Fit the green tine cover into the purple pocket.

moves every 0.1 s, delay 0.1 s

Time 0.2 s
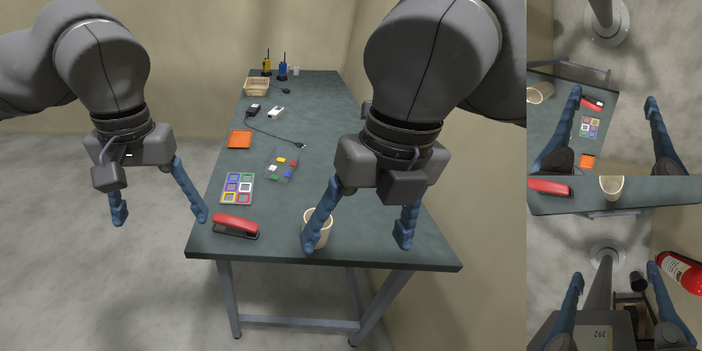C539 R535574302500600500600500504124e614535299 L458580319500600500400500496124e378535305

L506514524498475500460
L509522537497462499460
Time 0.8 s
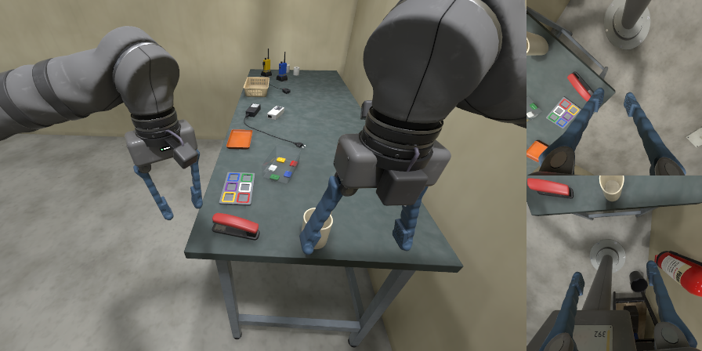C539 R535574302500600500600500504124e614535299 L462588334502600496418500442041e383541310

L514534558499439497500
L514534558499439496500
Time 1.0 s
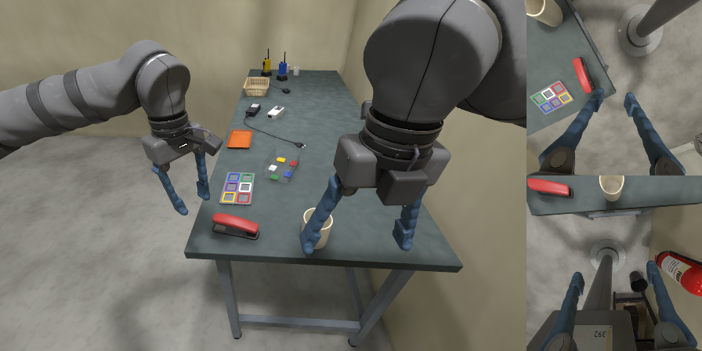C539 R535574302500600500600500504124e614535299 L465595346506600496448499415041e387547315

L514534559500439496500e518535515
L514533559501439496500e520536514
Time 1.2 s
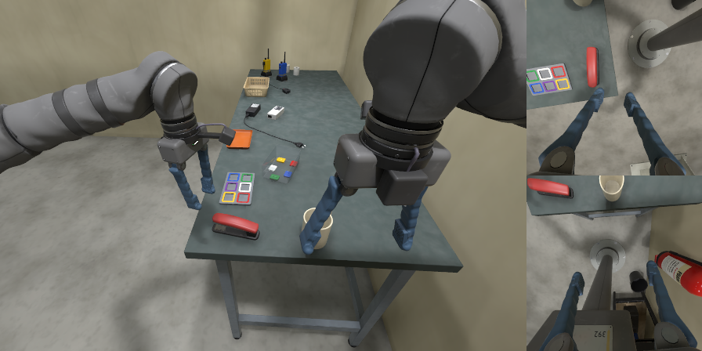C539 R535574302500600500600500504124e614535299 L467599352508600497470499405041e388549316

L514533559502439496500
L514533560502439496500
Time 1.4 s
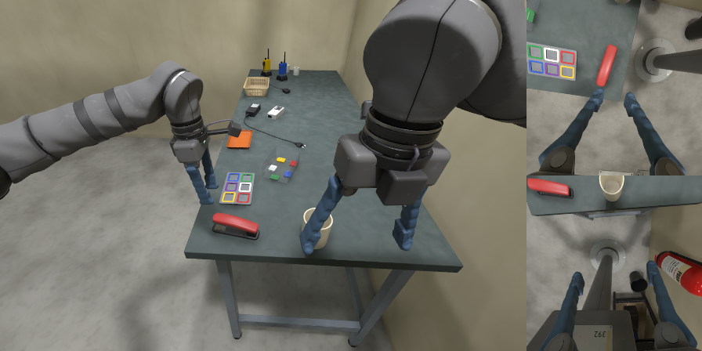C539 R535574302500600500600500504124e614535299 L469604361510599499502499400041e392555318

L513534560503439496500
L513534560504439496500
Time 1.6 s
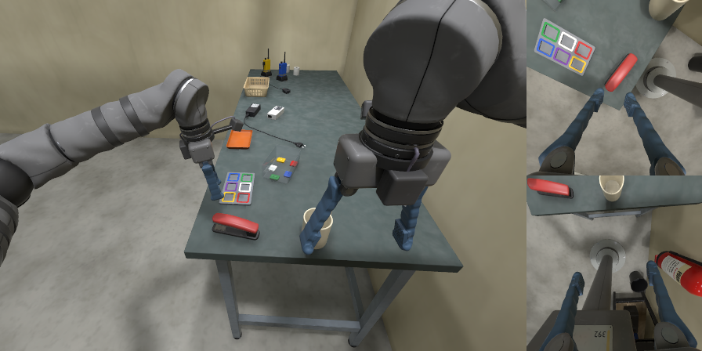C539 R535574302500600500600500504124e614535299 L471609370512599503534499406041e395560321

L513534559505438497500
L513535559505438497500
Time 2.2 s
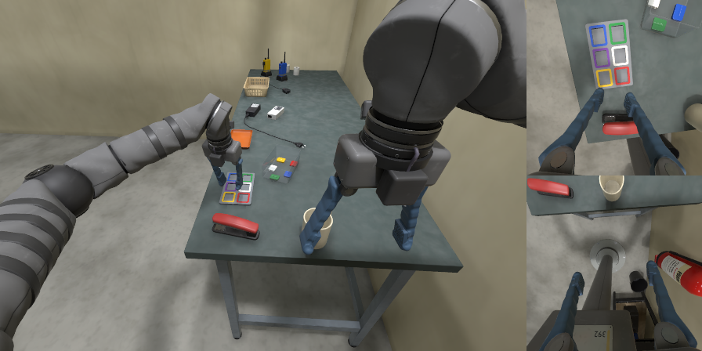C539 R535574302500600500600500504124e614535299 L477629397504598517597500476041e415572328

L503537518503482500500e516510503
L502527511503489500500e510507501
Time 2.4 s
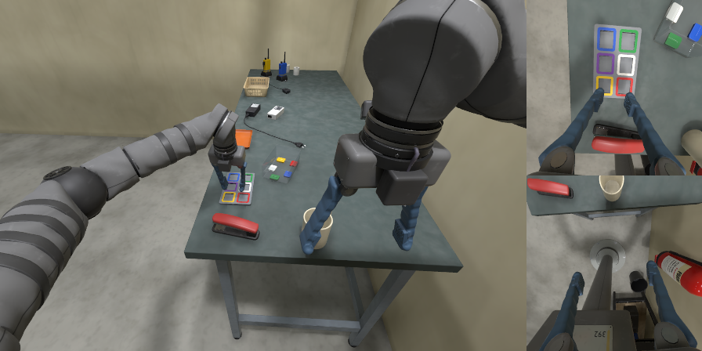C539 R535574302500600500600500504124e614535298 L478636401502598519599500488041e418574328

L501516506
L501508503
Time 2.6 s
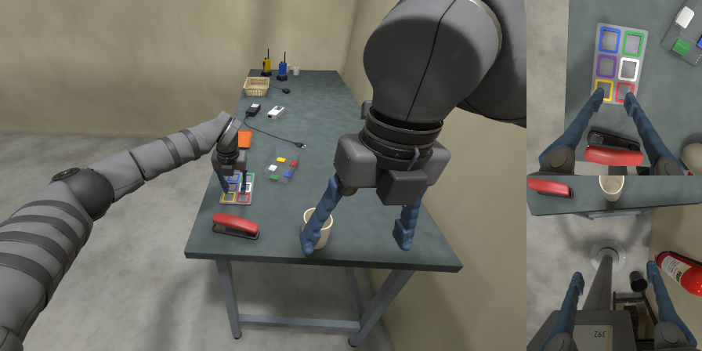C539 R535574302500600500600500504124e614535299 L478638402502598520600500492041e419575329

hold
hold
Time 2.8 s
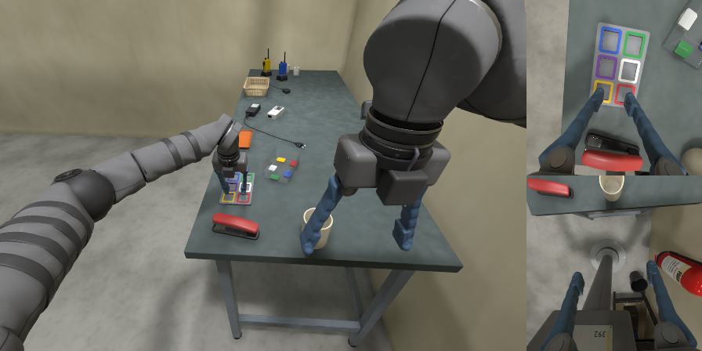C539 R535574302500600500600500504124e614535299 L478640402501598521600500493041e419575329

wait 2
L500503500
L500507500
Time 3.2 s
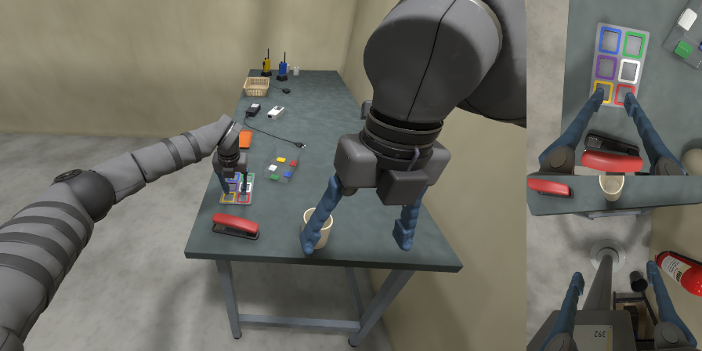C539 R535574302500600500600500504124e614535299 L478640402501598521600500493041e419575329

L500513501
L500517501
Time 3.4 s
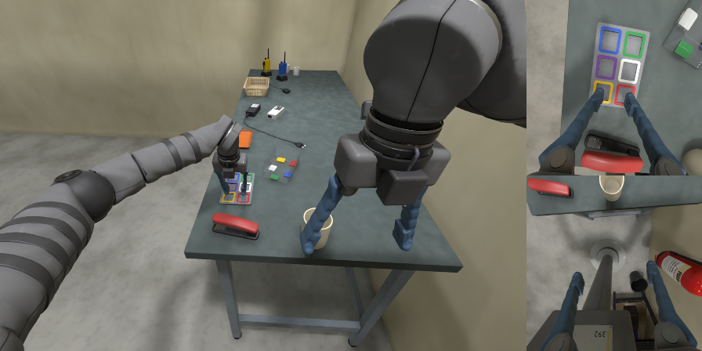C539 R535574302500600500600500504124e614535299 L478640402501598521600500493041e419576328

L500518501
L500517499
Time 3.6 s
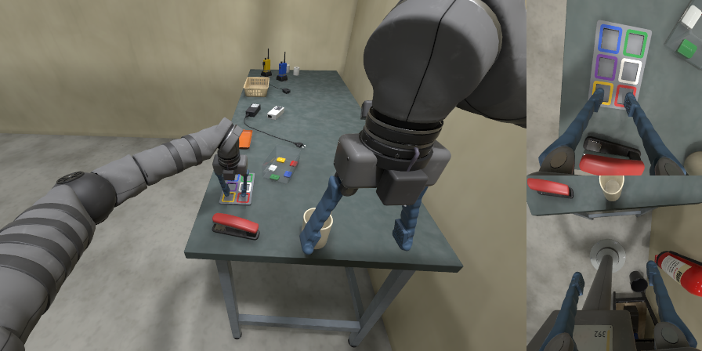C539 R535574302500600500600500504124e614535299 L478643403501598521600500493041e420577328

L499512492
L499506484
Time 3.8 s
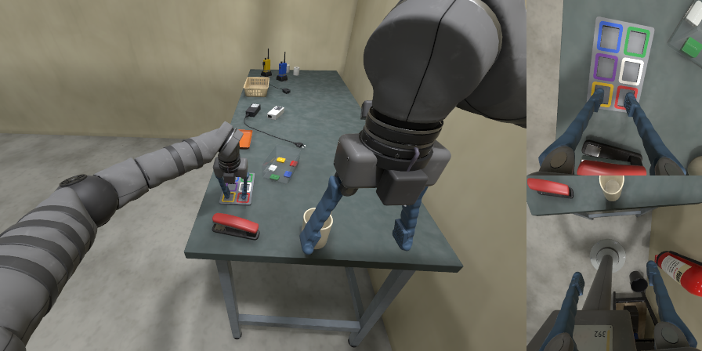C539 R535574302500600500600500504124e614535299 L478646402501598521600500493041e420579328

L499502479
L499500477
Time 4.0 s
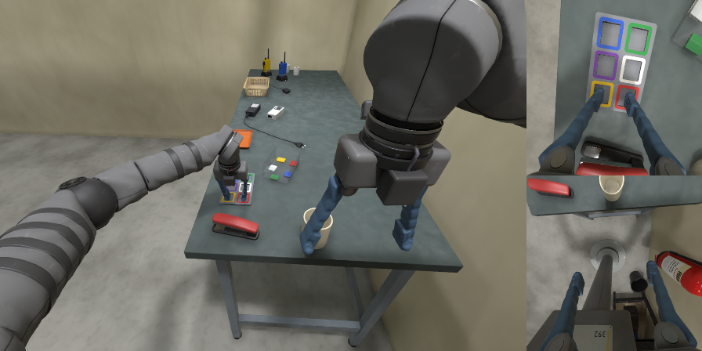C539 R535574302500600500600500504124e614535298 L478647401501598521600500493041e419579327

L499493484
L500483492
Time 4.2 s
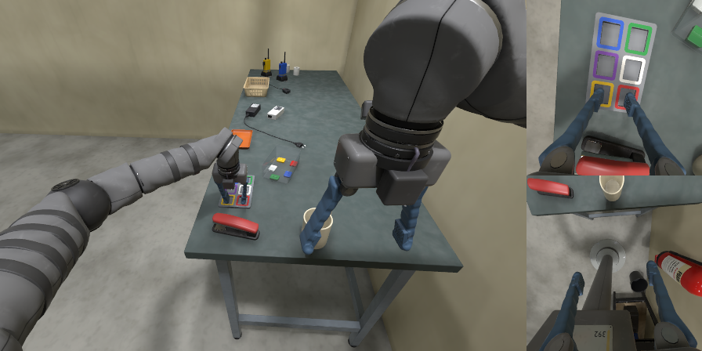C539 R535574302500600500600500504124e614535299 L478647397502598521600500493041e416580326

L503468502
L508456509501502500500
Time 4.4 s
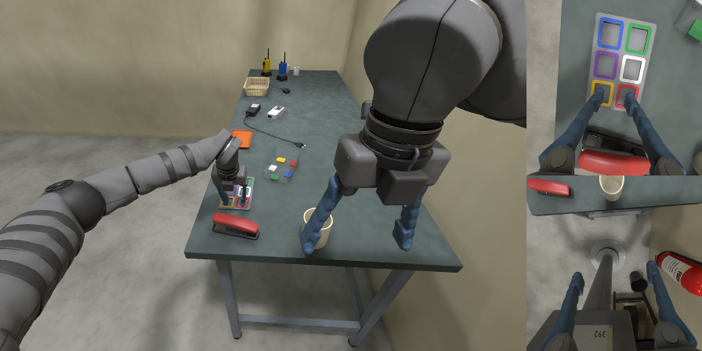C539 R535574302500600500600500504124e614535299 L478644395501598521600500493041e414578326

L518449518504505500500
L529450526507508499500
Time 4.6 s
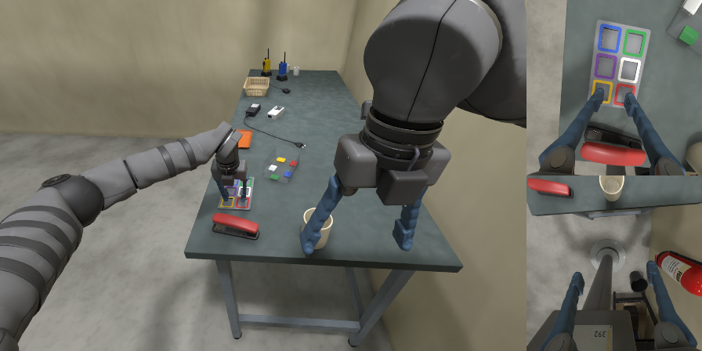C539 R535574302500600500600500504124e614535299 L479639396502598522600500493041e415576327

L540460535510511499500
L547473541513512498500
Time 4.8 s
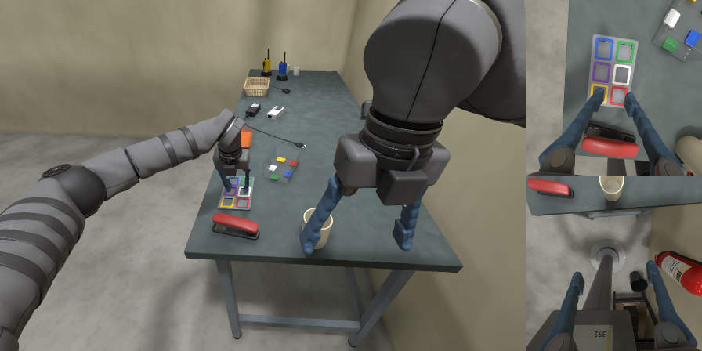C539 R535574302500600500600500504124e614535299 L484629401503597525599500488041e420570330

L550485543514513497500
L550493542514513497500
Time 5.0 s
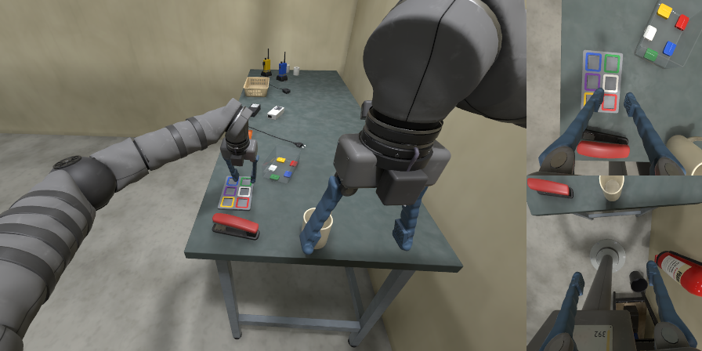C539 R535574302500600500600500504124e614535299 L489626406505595530599500483041e423569331

L548497541513513497500
L546499538513513496500
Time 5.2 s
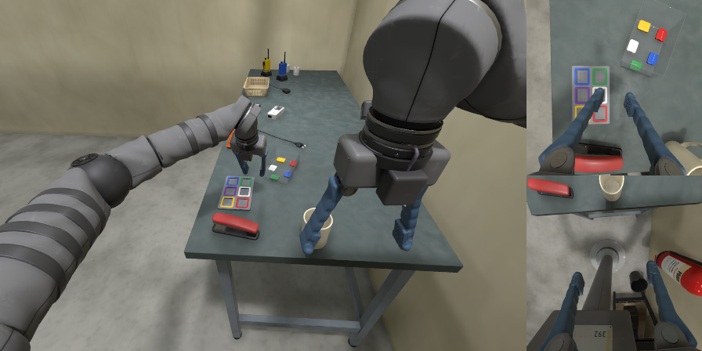C539 R535574302500600500600500504124e614535299 L499624414510592537597500474041e433569332

L543499535512512496500
L537499531511510496500
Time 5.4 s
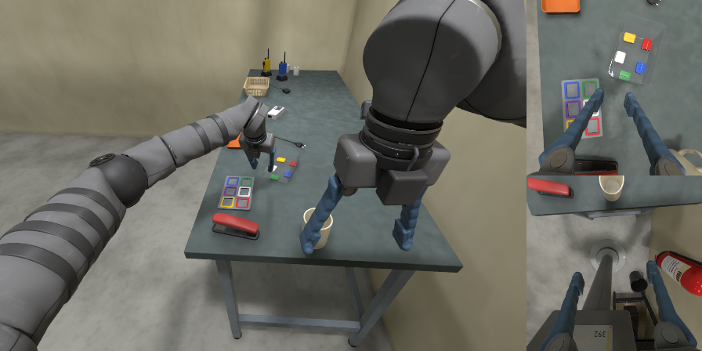C539 R535574302500600500600500504124e614535299 L506624420514590542595500468041e440570332

L529500524508508497500
L520500517506505498500
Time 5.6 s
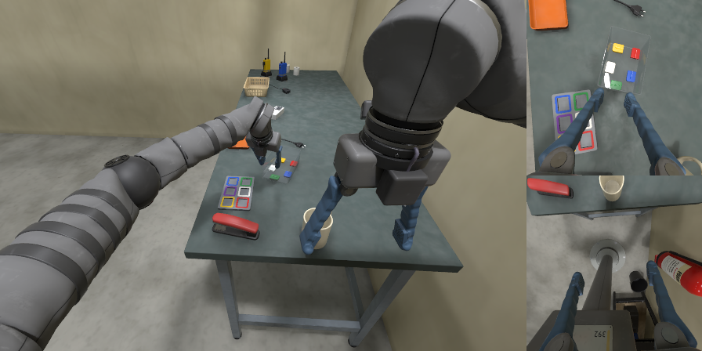C539 R535574302500600500600500504124e614535299 L510624423518588544593500464041e443570332

L511501510
hold
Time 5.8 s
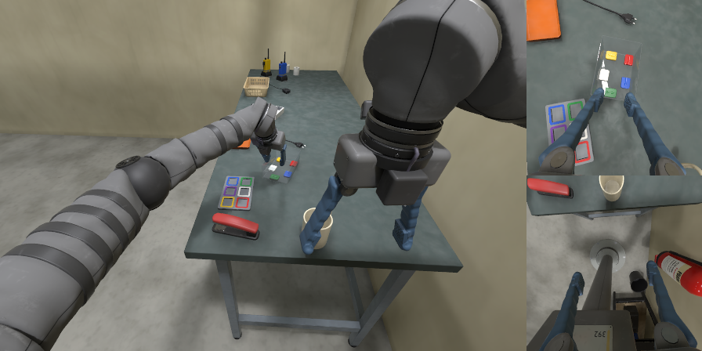C539 R535574302500600500600500504124e614535299 L514624426520586547592500460041e447571332

L502500502
hold
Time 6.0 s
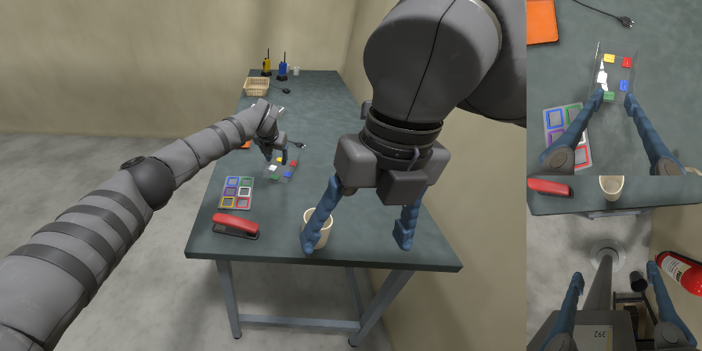C539 R535574302500600500600500504124e614535299 L515624427521585548591500460041e448571332

hold
hold
L501505502
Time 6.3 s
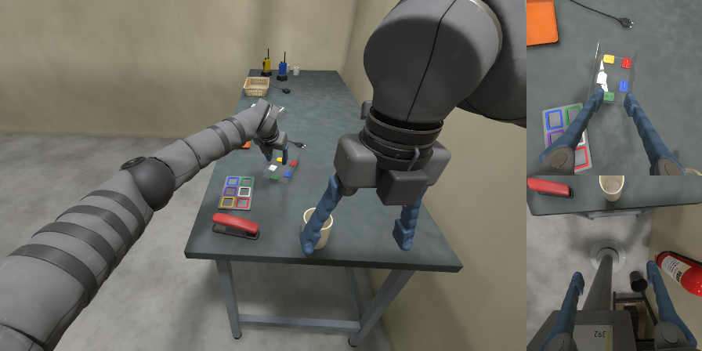C539 R535574302500600500600500504124e614535299 L516624428521585548591500460041e448571332

L502511505
L504520509
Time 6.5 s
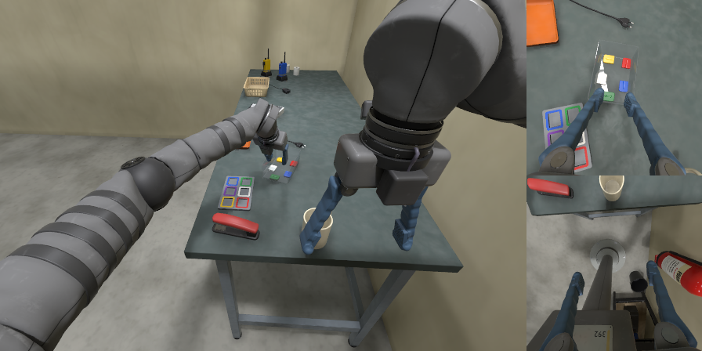C539 R535574302500600500600500504124e614535299 L516624428521585548591500460041e449571332

L505525510
L504526506499501500500
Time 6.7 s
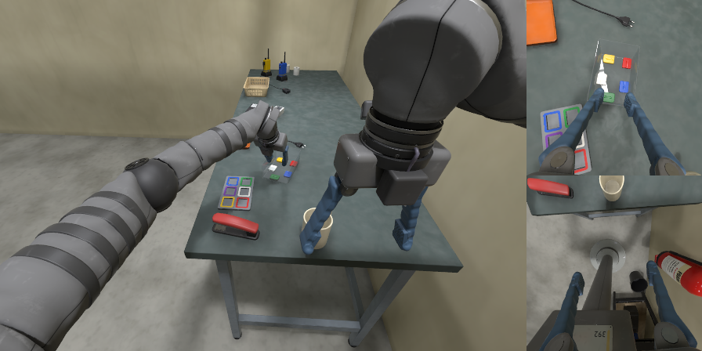C539 R535574302500600500600500504124e614535299 L516626429521585548591500460041e451572332

L502523499497501501500
L497516487494500503500
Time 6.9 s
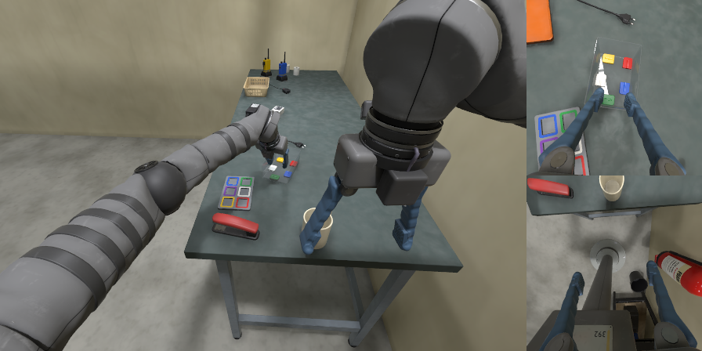C539 R535574302500600500600500504124e614535299 L517631430521586547591500459041e456574331

L495509477491500504500
L491505467487500506500
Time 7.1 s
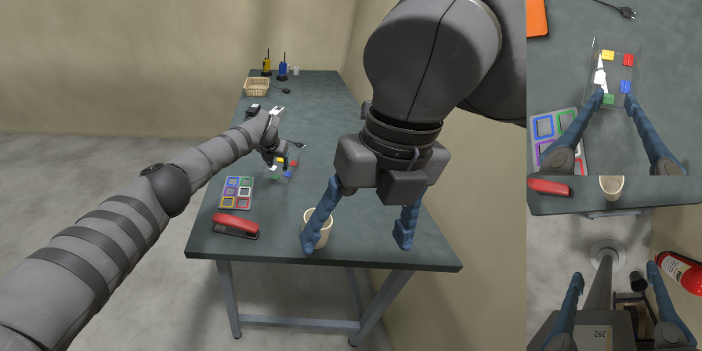C539 R535574302500600500600500504124e614535298 L517633429521587545591500459041e456574331

L489504461484500507500e492495502
L489503458483500508500
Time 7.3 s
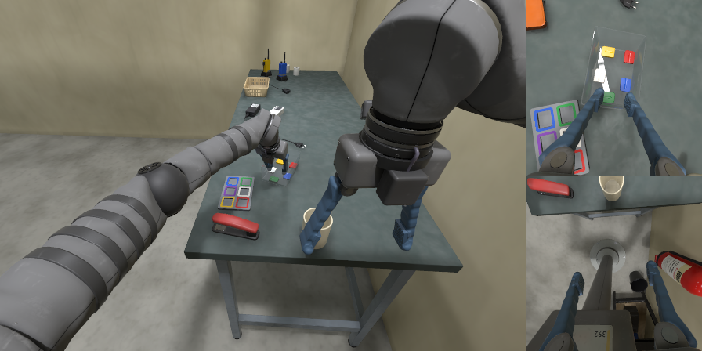C539 R535574302500600500600500504124e614535299 L516634425518589541591500459041e454573331

L489502460483500508500
L492501468486500506500
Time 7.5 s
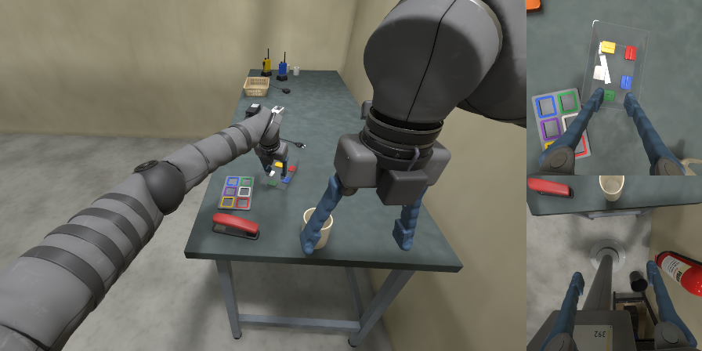C539 R535574302500600500600500504124e614535299 L514635419515593533591500459041e453572331

L494500477489500504500
hold
